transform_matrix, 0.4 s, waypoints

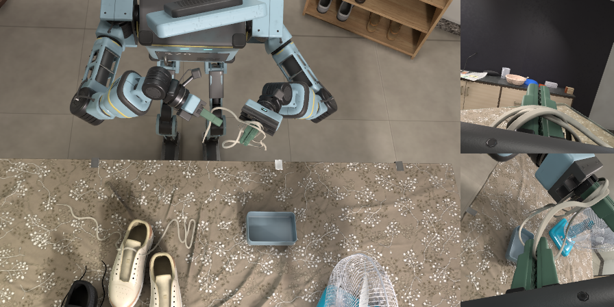R 501 73 430, 27 82 -51, 57 29 76, 3. L 590 147 486, 84 -51 18, -52 -86 0, 2. Camera 1219 -3 1694, -44 8 -90, 2 100 8
right matrix: -0.774 0.574 0.267 0.501 0.498 0.292 0.817 0.073 0.391 0.765 -0.512 0.430; gripper: 0.003
left matrix: -0.159 -0.516 0.842 0.590 0.090 -0.857 -0.508 0.147 0.983 -0.005 0.183 0.486; gripper: 0.002

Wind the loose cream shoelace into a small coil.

right matrix: -0.348 0.852 0.391 0.504 0.565 -0.142 0.813 0.060 0.748 0.504 -0.432 0.349; gripper: 0.000
left matrix: -0.150 -0.498 0.854 0.593 0.080 -0.867 -0.492 0.146 0.985 -0.006 0.170 0.495; gripper: 0.006
